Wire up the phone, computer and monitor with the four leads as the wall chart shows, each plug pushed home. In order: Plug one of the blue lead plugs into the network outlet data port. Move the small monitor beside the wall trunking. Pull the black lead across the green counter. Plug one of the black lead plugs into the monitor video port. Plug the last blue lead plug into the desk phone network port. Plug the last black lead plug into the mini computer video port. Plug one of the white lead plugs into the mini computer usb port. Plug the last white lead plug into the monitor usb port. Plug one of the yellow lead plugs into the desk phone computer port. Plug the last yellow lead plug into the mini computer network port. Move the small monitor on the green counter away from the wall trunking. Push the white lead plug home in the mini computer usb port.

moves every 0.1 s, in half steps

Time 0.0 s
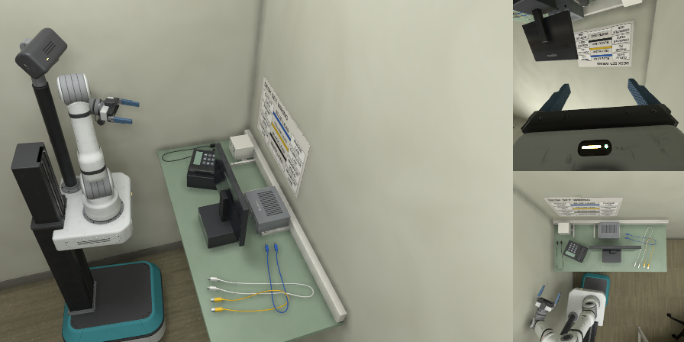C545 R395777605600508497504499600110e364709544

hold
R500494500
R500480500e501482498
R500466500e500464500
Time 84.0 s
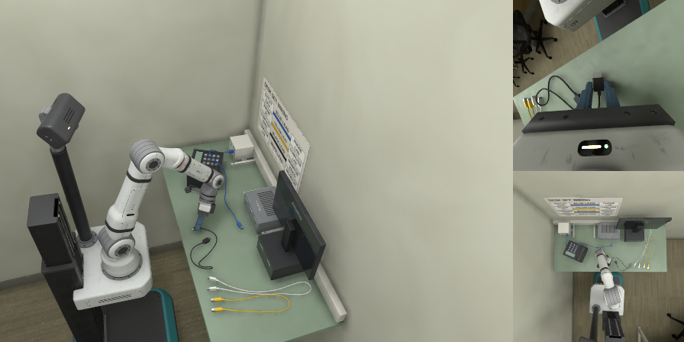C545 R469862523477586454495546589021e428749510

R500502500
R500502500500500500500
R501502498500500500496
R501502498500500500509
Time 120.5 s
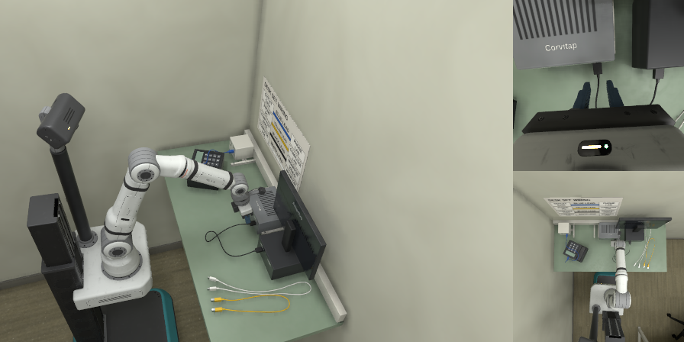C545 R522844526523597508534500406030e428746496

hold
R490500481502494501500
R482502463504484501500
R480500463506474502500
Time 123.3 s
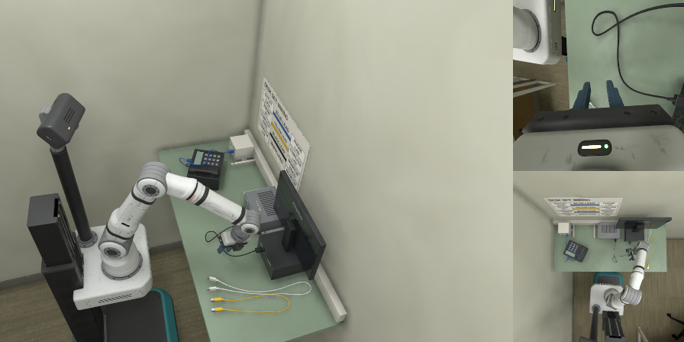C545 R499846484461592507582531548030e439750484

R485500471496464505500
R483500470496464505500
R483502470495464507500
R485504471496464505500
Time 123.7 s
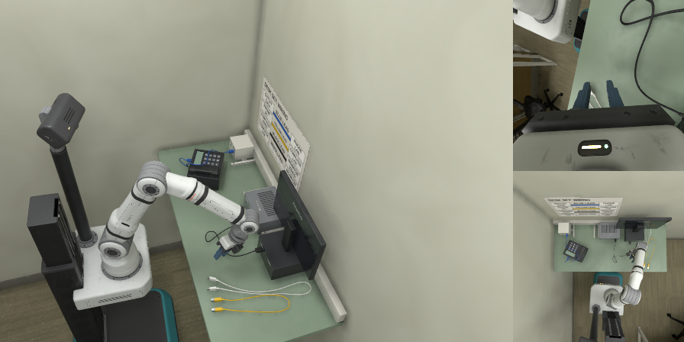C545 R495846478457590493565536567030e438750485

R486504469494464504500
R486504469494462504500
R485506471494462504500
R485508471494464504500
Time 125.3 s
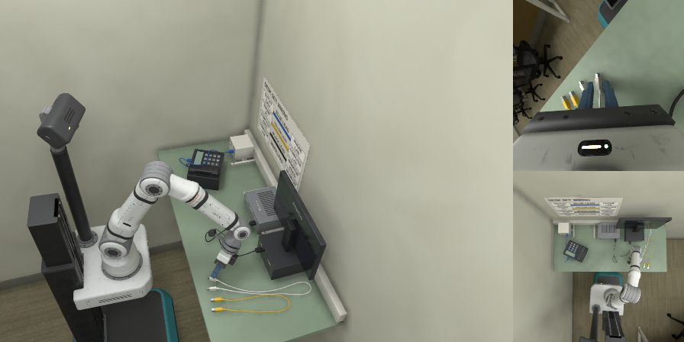C545 R492860465464587466524544587018e440751486

R503522499
R500514500
R500508500
hold
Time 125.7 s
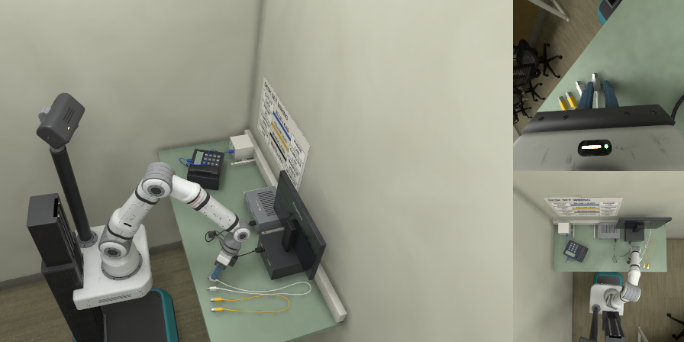C545 R492862465464587466524544586018e442752486

hold
hold
R498506495
R498506489
R497506486
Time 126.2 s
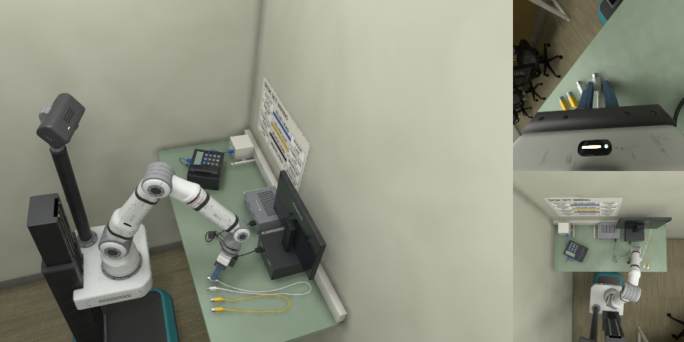C545 R492862464464587466524544586018e442752485

R496508488
R497508490
R497506490
hold
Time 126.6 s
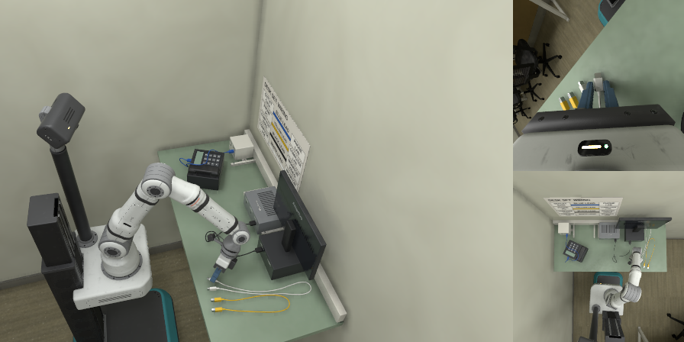C545 R492863462464587467524543587018e442752484

R497506490
hold
hold
hold
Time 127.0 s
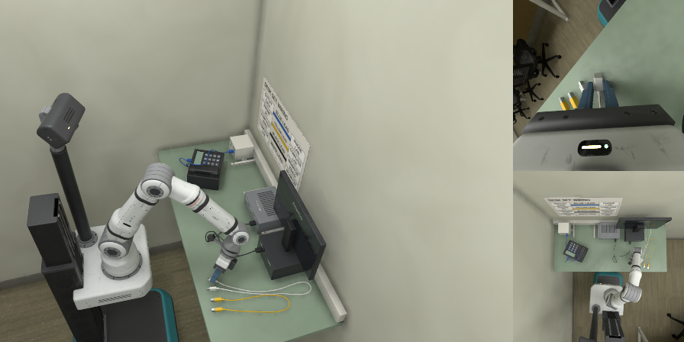C545 R492863462464587467524543587018e442751484

R498506493497500501497
R498506493497500501496
hold
hold
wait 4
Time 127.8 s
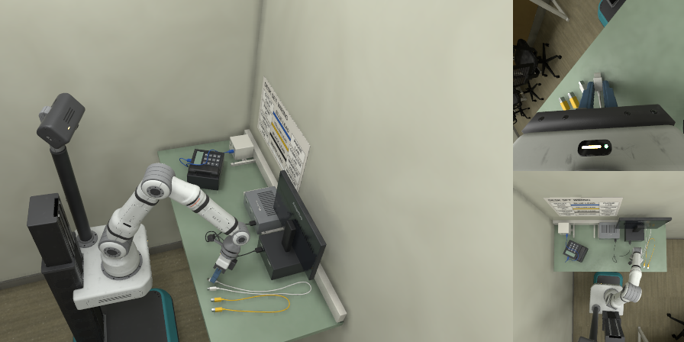C545 R492863462464587467524543587016e442752484

R498506495504506500500
R497506497517514495500
R497506497524520492500
R498508499527524491500
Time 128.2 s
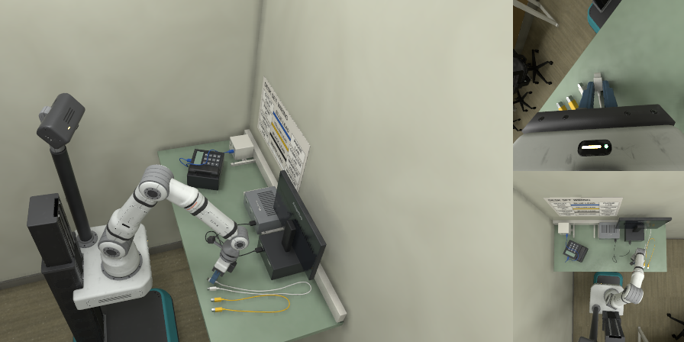C545 R491863462465591480533532589016e440751481

R500508500526524488500
R501508503526522486500
R501508503525522486500
R501508503525524484500
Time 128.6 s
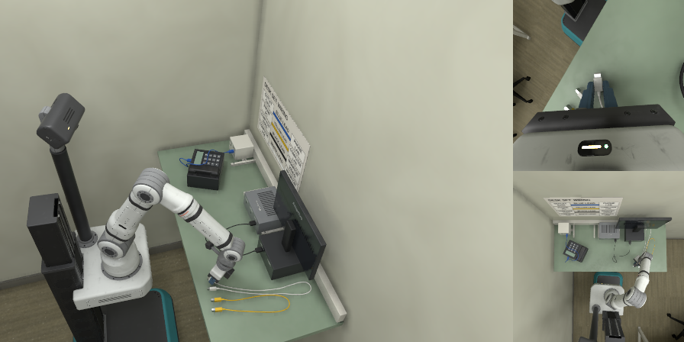C545 R492864462472596504550511586016e437750476

R501508503519520488500
R500506500508510495496
R500504500503502499509
hold
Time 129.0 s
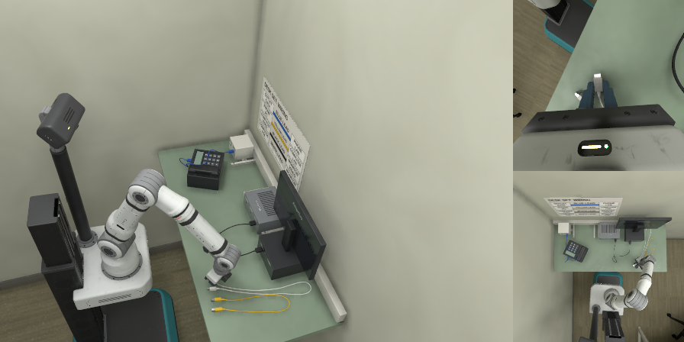C545 R492864462478596515558500582015e435749474

hold
R500504500
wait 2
R500504500498500499492
R499500502
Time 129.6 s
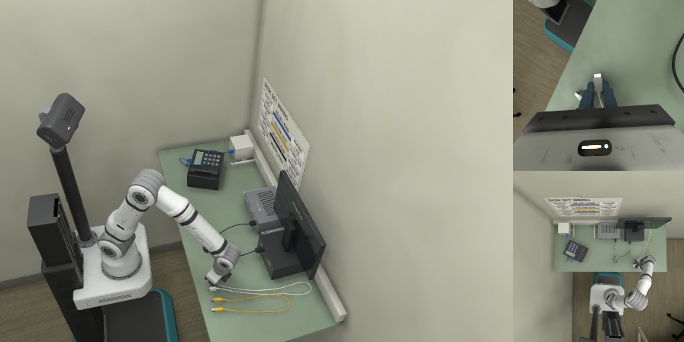C545 R492864462479597515558500582016e435749474

R500478504500508500500
R501454509500516500500
R501446522500526500500
R505454534500534500500
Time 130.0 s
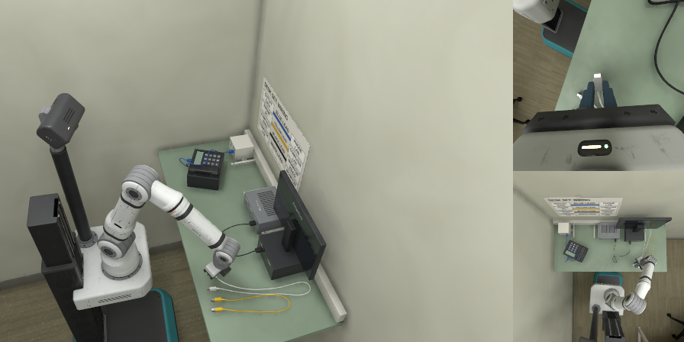C545 R492856465481597518570500572015e430747476

R508462541500538500500
R506468547502538501500
R505472551502538501500
R507476551500538500500
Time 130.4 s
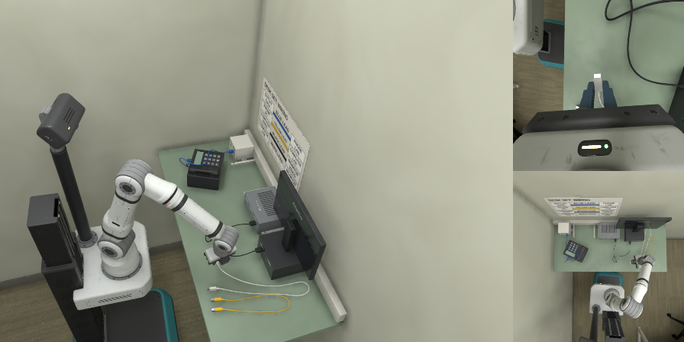C545 R494849476487597523587500549015e424745479

R507478551500538500500
R506478553500538500500
R508480554500538500500
R510482555500538500500
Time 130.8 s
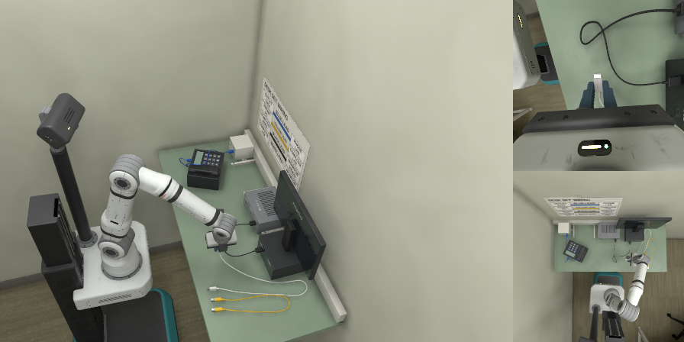C545 R495844488494597525598500521015e418743483

R508484552500538500500
R508486552501538498500
R510490555501538498500
R512492554500538500500
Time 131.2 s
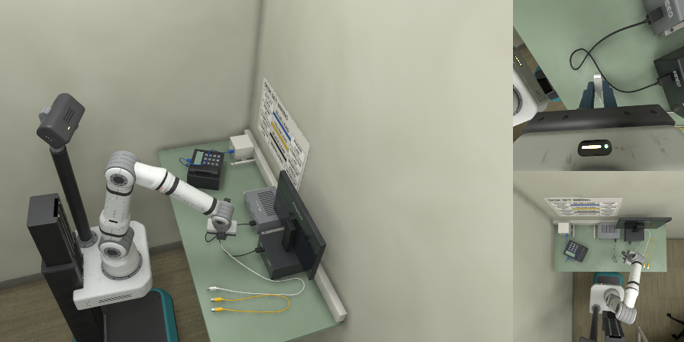C545 R497842499502597526600500492015e414742486

R514494554500538500500
R512498554500538500500
R512502554502540501500
R515506552503540499500
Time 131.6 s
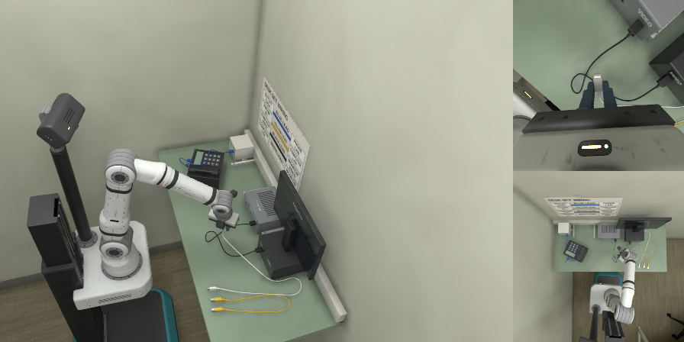C545 R500842511509597524593500463015e413742488

R515508552501538498500
R515510552500538500500
R515512550500538500500
R518512549500538500500
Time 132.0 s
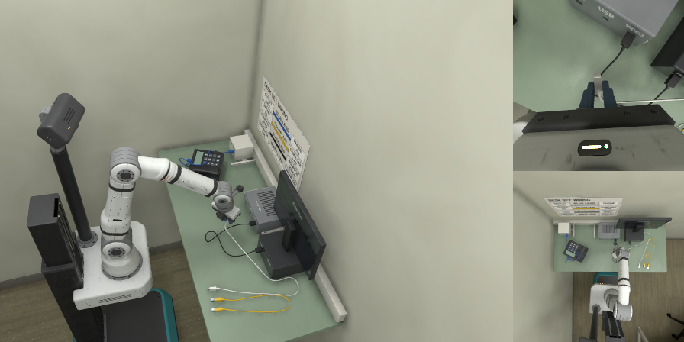C545 R504844522516597520579500438015e415742491

R518512549500538500500
R518514549501538498500
R521516546501540498500
R524518545500540500500
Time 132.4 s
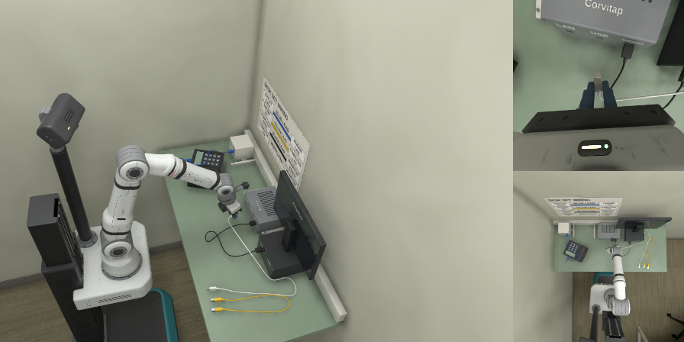C545 R508847533522597515557500418015e420743495

R530520541500538500500
R534524536500536500500
R538526529501530498500
R539526523501520498500
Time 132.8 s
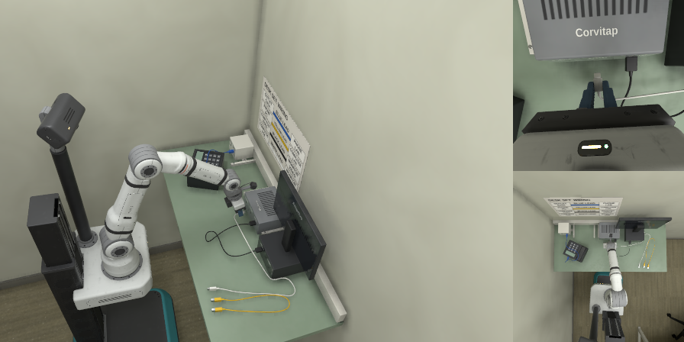C545 R516853540525597509536500407015e428747501

R524516511
R508504503502502501500
hold
hold
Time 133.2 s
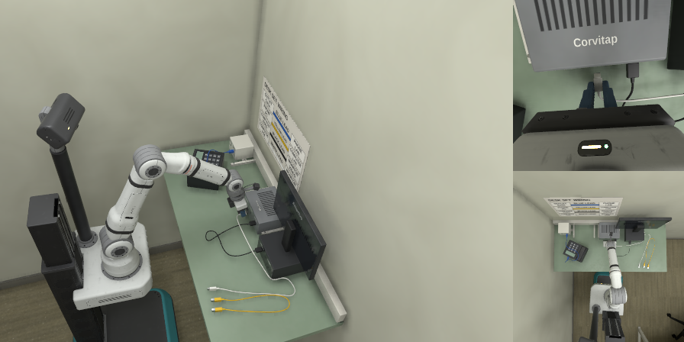C545 R518854541524597509534500406015e432748503

R508500501
R517500500
R518500502498500499500
R513500505
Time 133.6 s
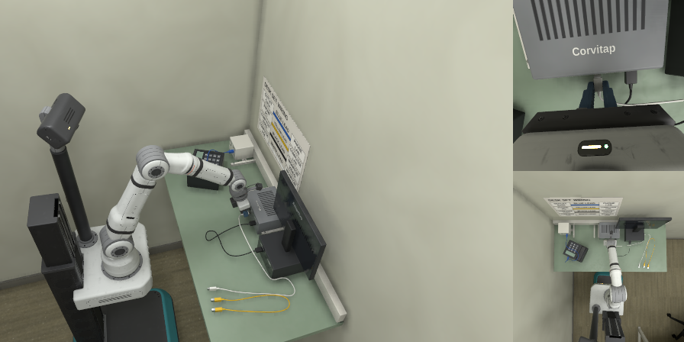C545 R521854541525597508534500406015e434749503

R511500504500500500500
R513502505
R509502503
hold
R508502503
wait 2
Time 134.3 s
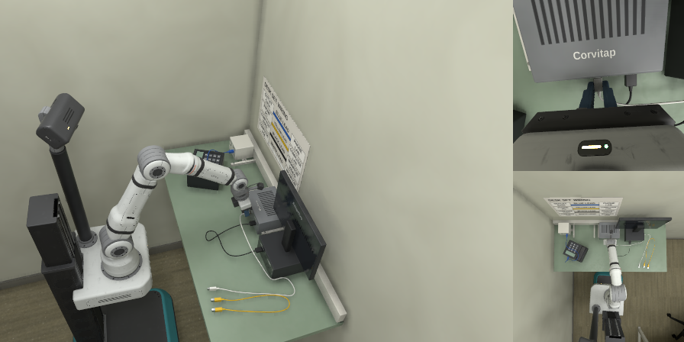C545 R522854542524597508534500406015e435750504

R509502503
R511502504
R519502507500500500500
R524502509499500502500
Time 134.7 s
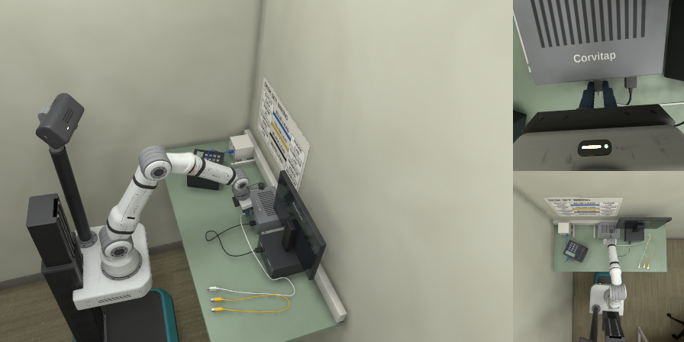C545 R523854542522597508534500406015e436751504

R521502508
hold
hold
R508502503
R498500499
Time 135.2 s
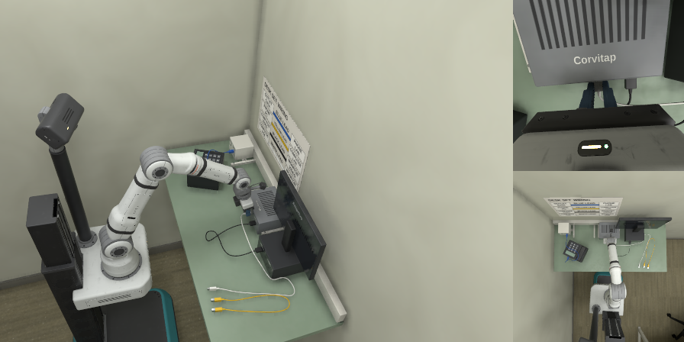C545 R523854542521597507534500406015e437751505

R496500499
hold
hold
R498500499499500502515
R500500500
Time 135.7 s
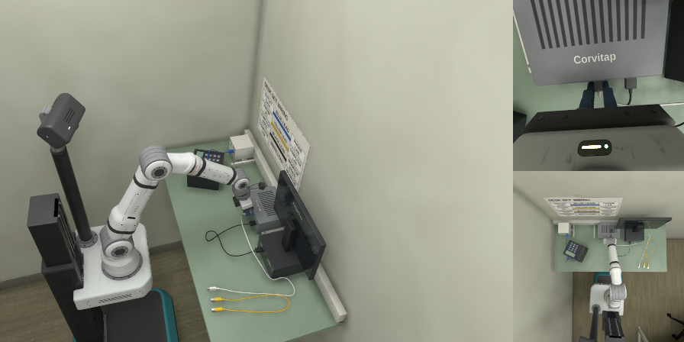C545 R523854542523597508534500406015e436751504

hold
R498496499
R489482496
R479466492
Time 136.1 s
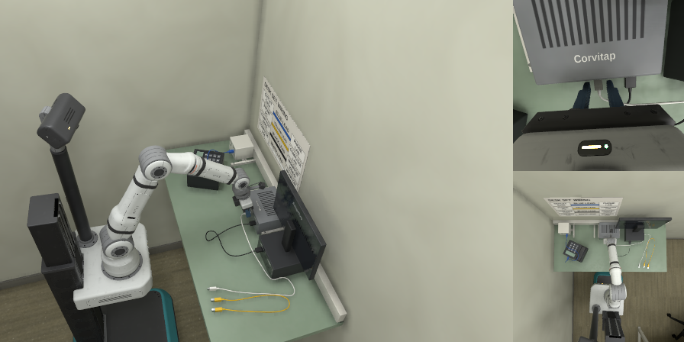C545 R522853542522597508534500406030e435750504

R468452488
R464450487
R477468492
R492490497500500500500
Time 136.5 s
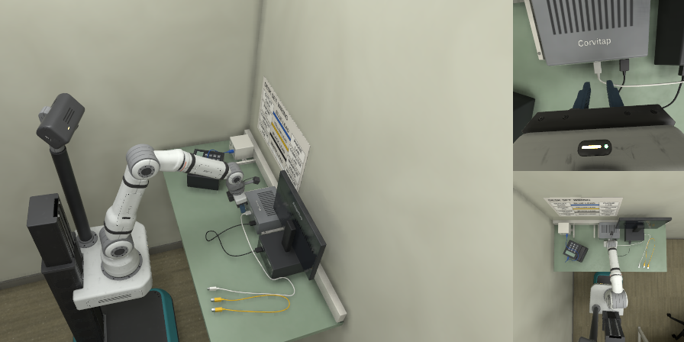C545 R516843540523597508534500406030e426746500

hold
hold
R496500477498508499500
R493502457498516499500
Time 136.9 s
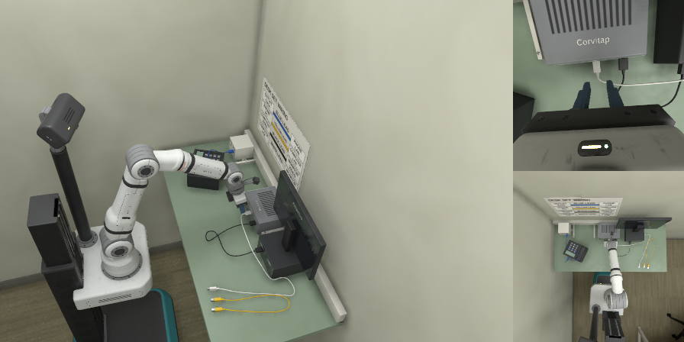C545 R516844538523597507532499405030e426746500

R491500454497526497500
R491500460494532498500
R494500464494536498500
R495502462494538498500
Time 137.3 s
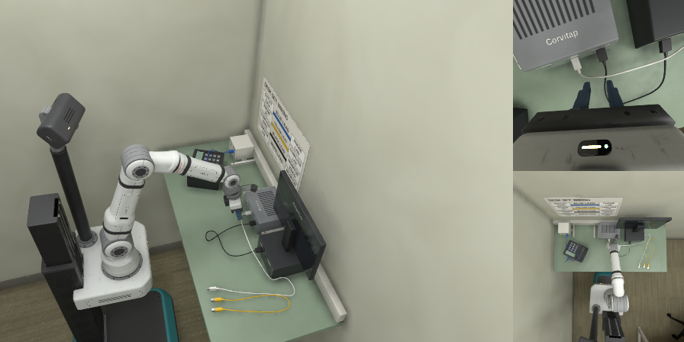C545 R514844529525597499510496401030e423745497

R493500461494538498500
R492500463494536500500
R492500463494536500500
R492502463494538500500
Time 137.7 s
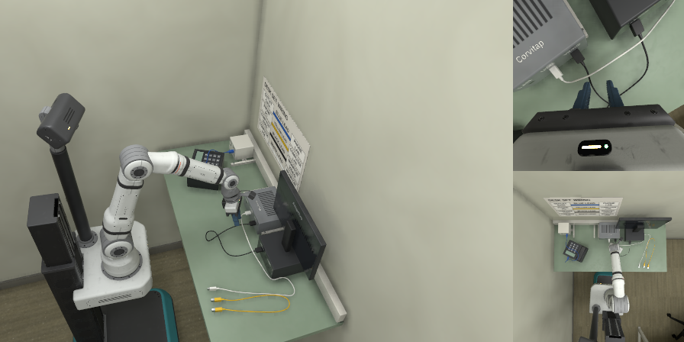C545 R512844520524596488482492402030e422744497

R492500465494538500500
R492500463494536500500
R492500463496536500500
R490502462496538500500
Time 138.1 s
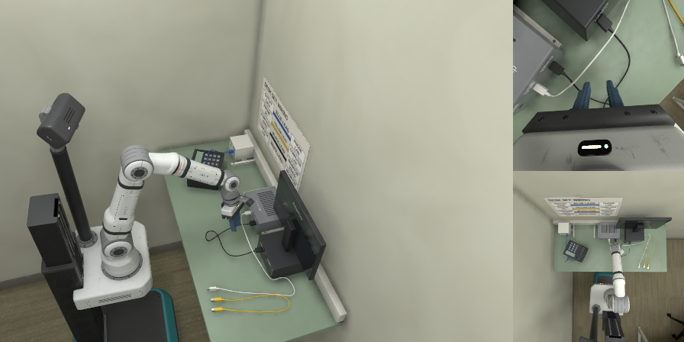C545 R511844512519596478455489411030e423744496

R490502462495538502500
R492500465495536502500
R492500465495536502500
R490500464495536502500
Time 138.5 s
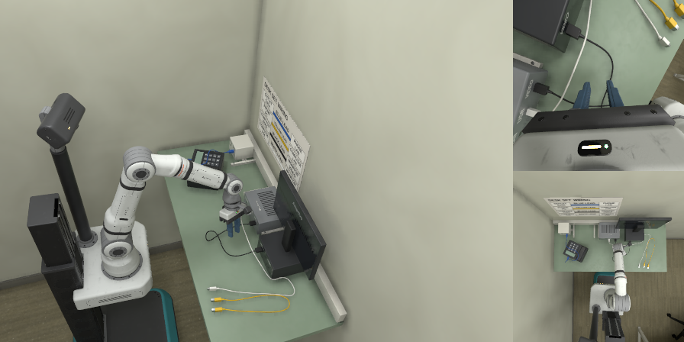C545 R509845504510595471432485428030e425745496

R490500464495536502500
R492500465494538504500
R492500465494538504500
R490502464496536505500
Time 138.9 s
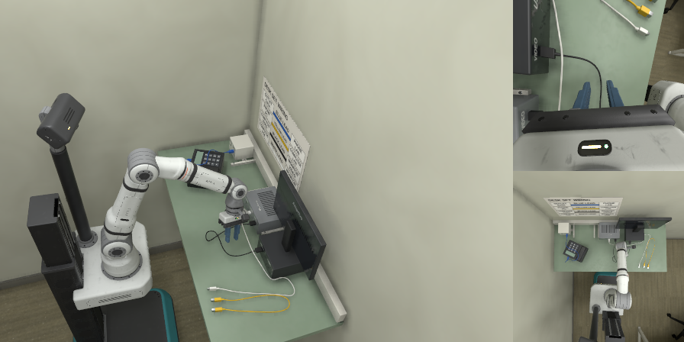C545 R507845497498594466415481451030e428746495

R490500464497536503500
R490500464497536503500
R490502464496536505500
R490502464498538506500
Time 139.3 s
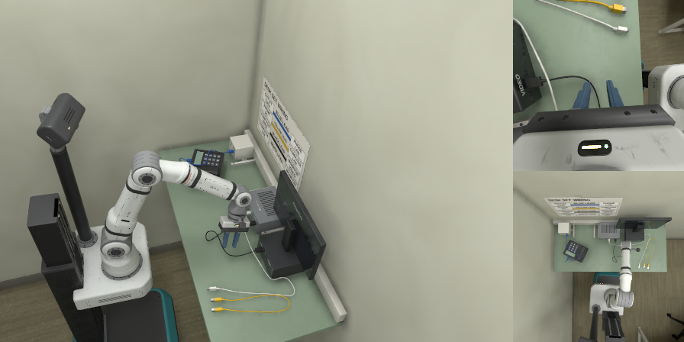C545 R504845489486593466406477476030e432747493

R491500467498538506500
R489500466498536506500
R489500466498536506500
R490500464499536504500
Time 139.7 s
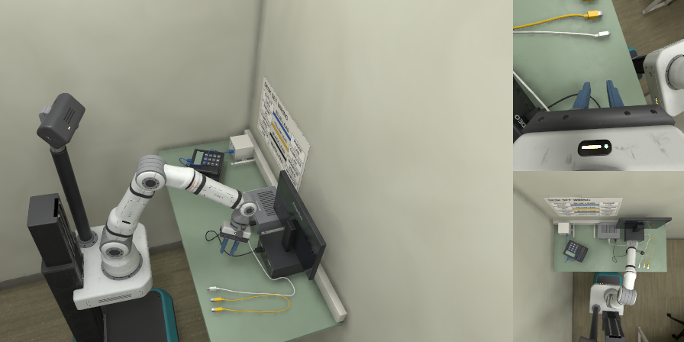C545 R502845481473592471404473504030e436749490

R489502466499536504500
R489500466500536506500
R491500467500536506500
R491500467500538506500
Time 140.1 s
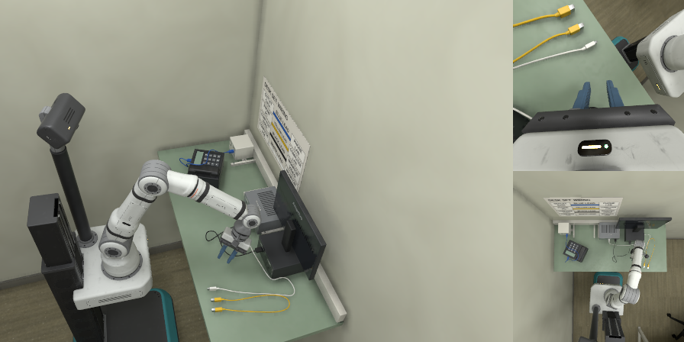C545 R500845473462590480410469530030e439750486

R488502468500538504500
R491502467500536504500
R489500466502536505500
R491500467502536505500
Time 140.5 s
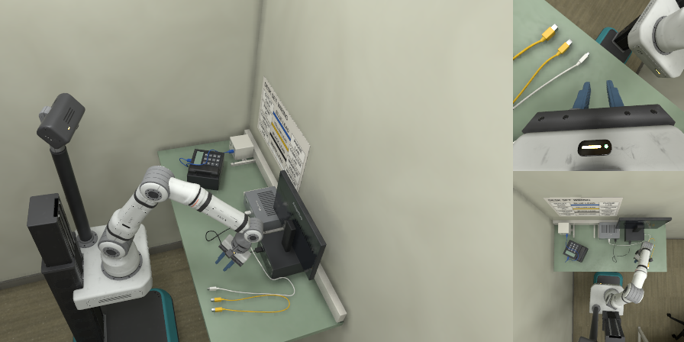C545 R498846466455589493423465554030e442752480

R491500467502536505500
R490502469502536505500
R490502469502536505500
R490504469503538503500
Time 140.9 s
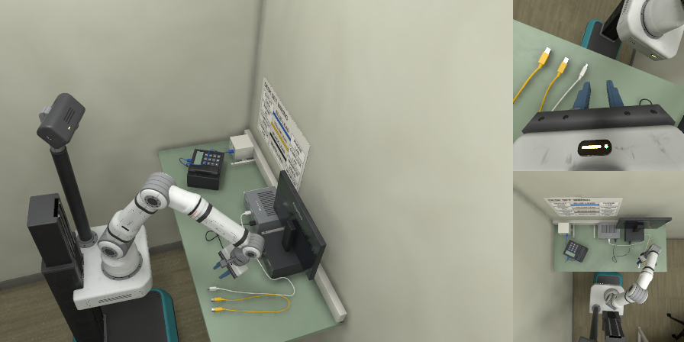C545 R496846459452587508442461572030e443753474

R490504469503538503500
R490506469503536503500
R490508469503536503500
R492512469503534503500
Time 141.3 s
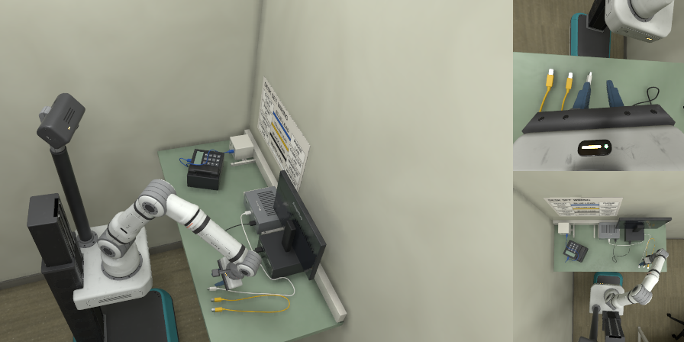C545 R494847452454586524466458584030e444754468

R493522474504526501500
R494532481502518501500
R497522490502510501500
hold
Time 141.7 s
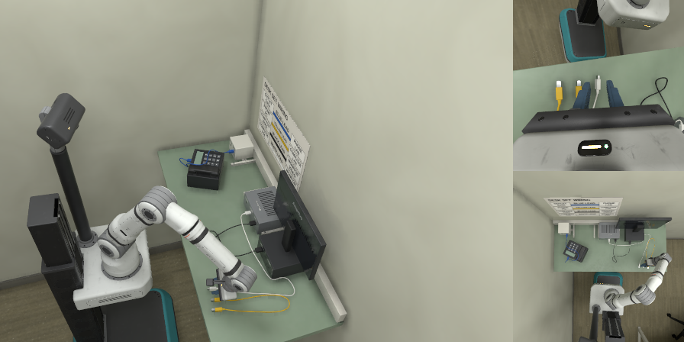C545 R493853448457584533480456587030e445756463

R500500500
hold
R499504502500500500488
R501520509497508501500
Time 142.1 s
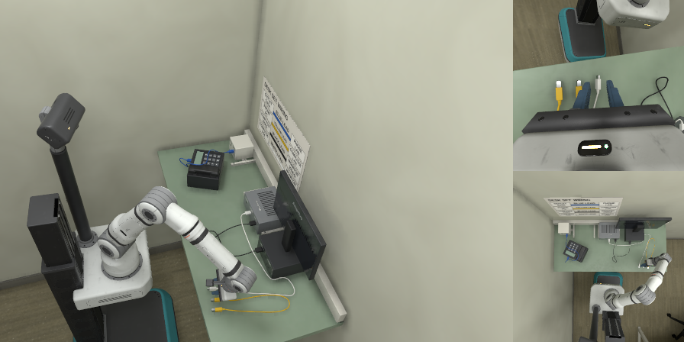C545 R493853448458584533480456588027e445756463

R501538513497514501500
R502540511500512500500
R500530506500508500500
R499520502
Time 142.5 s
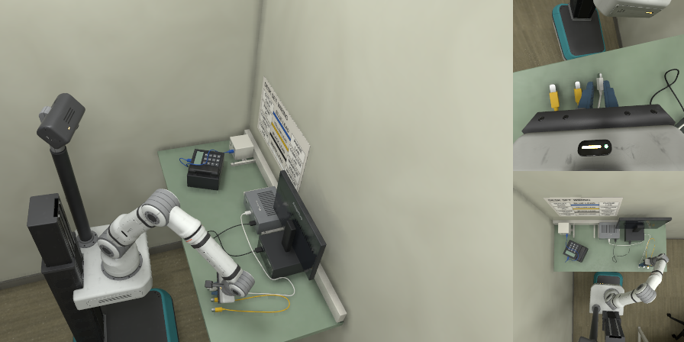C545 R493861450460584536488457589018e447758462

R500516500
R500510500
hold
hold
hold
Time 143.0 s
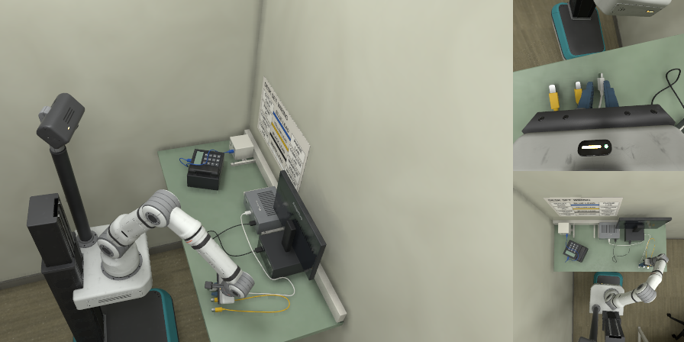C545 R493862450460584536488456589018e448759461

R498506506
R498506510
R497508514
R497508514
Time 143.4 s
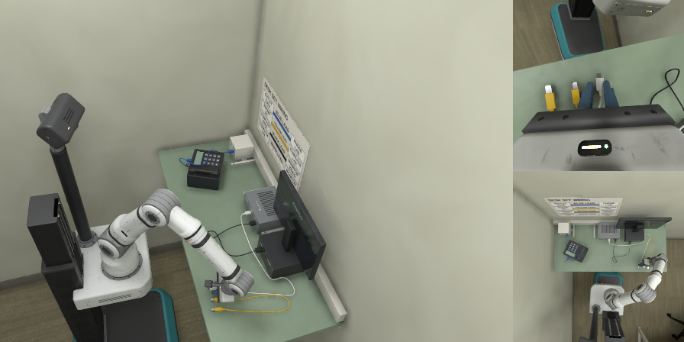C545 R493862452460584536488456589018e448758462

R498510510
R499508508
hold
hold
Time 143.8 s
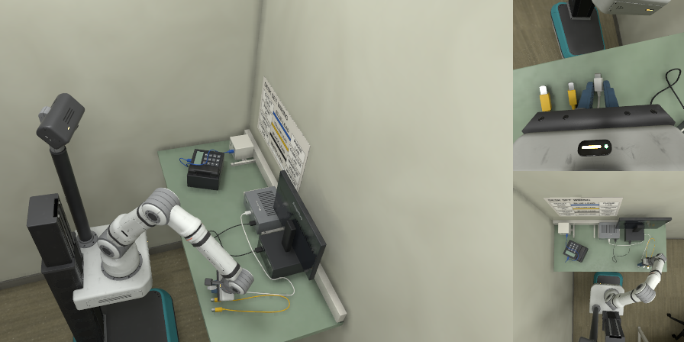C545 R493862453460585535488457590018e447758463

hold
R500506506503500499497
R500506506503500499496
R500506506502500501509
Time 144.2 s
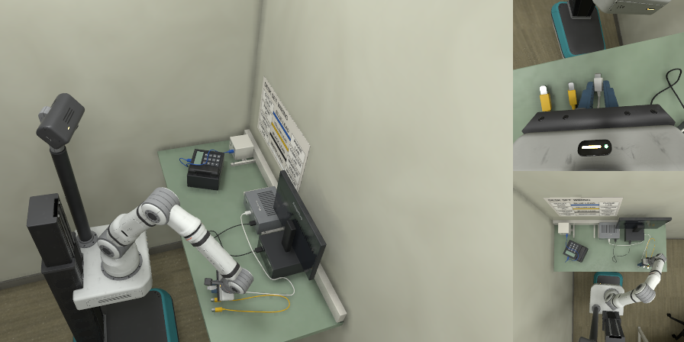C545 R493863453460585535488458590017e447758463

hold
R500506506503500499497
R498506506503500499500
R500506506496500499500
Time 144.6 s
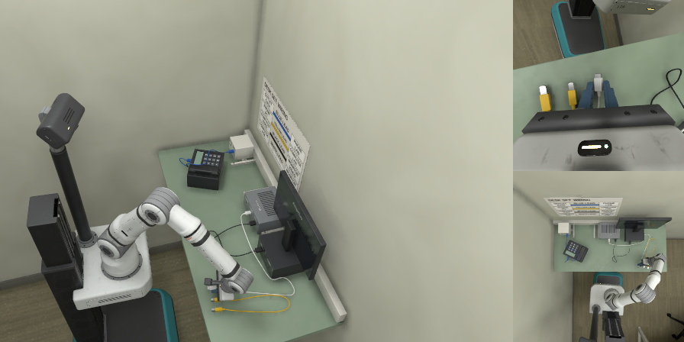C545 R493863453461585534488458590017e447758463

R500506506484500498509
R500506506474500497500
R499506504472500496500
R500506500472500496500
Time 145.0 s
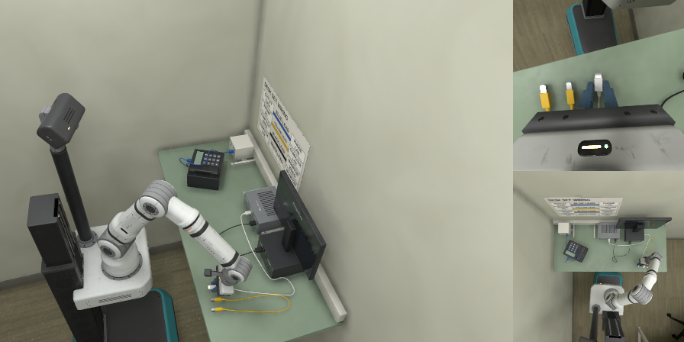C545 R493863454463591517487476596017e444755468

R500506500472500496497
R501506498472500496496
R501506498472500496500
R501504498476500495500
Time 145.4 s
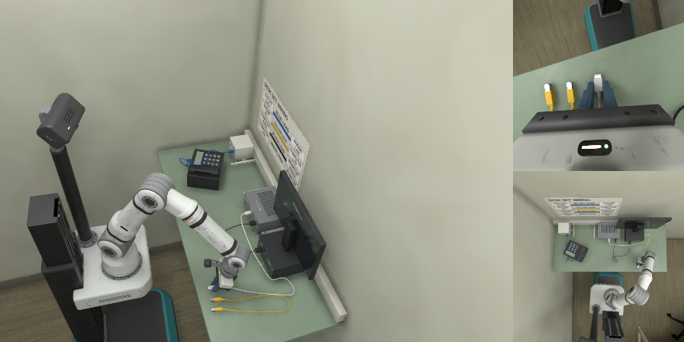C545 R493864454466594497487498599015e442752474

R500504500488500498496
R500502500498500499509
hold
hold
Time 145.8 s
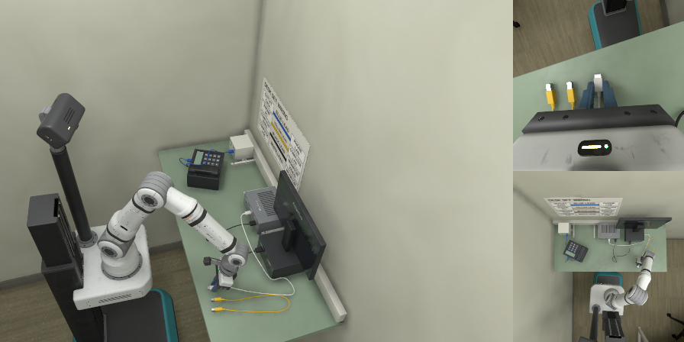C545 R493864454466594495487501599015e441752475

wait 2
R500502500500500500492
R500498500500498500500
R499482497500490500500
R501462498500482500500
